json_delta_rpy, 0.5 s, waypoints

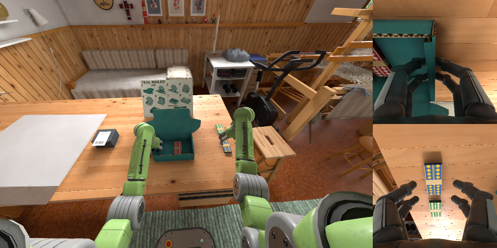R 575 -307 937, 17 -1 -99, 2 100 0, 72, tips 18 -44 146, 18 44 146, -18 44 146, -18 -44 146. L 583 162 893, 29 -1 -96, 3 100 0, 3, tips 19 5 144, 18 -14 142, -18 -13 143, -18 6 143. Base. Head -4 45. Camera 111 -7 1570, 71 -5 -71, -7 -100 0

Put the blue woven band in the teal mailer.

{"right": {"position": {"x": 16.2, "y": 2.1, "z": -52.1}, "rotation": {"roll": -0.1, "pitch": 0.1, "yaw": 0.0}, "grip": 0.55, "thumb": {"thumb_x": 0.0, "thumb_y": 1.8, "thumb_z": 0.0}, "index": {"index_x": 0.0, "index_y": -1.7, "index_z": 0.0}, "middle": {"middle_x": 0.0, "middle_y": -1.7, "middle_z": 0.0}, "ring": {"ring_x": 0.0, "ring_y": 1.5, "ring_z": 0.0}}, "left": {"position": {"x": -1.1, "y": 0.0, "z": -9.3}, "rotation": {"roll": 0.1, "pitch": 0.6, "yaw": 0.1}, "grip": 0.00, "thumb": {"thumb_x": -0.3, "thumb_y": -18.9, "thumb_z": -11.8}, "index": {"index_x": 0.0, "index_y": 25.1, "index_z": -13.0}, "middle": {"middle_x": 0.0, "middle_y": 29.2, "middle_z": -15.2}, "ring": {"ring_x": 0.0, "ring_y": -29.8, "ring_z": -19.0}}, "base": {"forward": -0.2, "left": 0.1, "turn_left": 0.0}}
